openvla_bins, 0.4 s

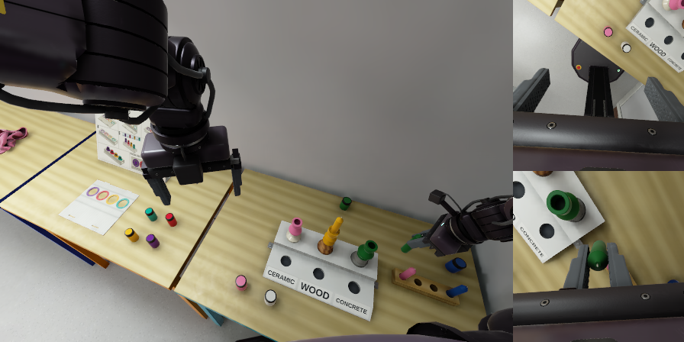R 442 194 623, -18 46 87, 77 -48 42, 19. L -95 37 389, 0 66 75, 99 -12 11, 110. Base. Camera 1652, 0 -66 -75

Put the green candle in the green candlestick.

73 112 128 128 128 128 22 128 128 128 128 128 128 255 128 128 128
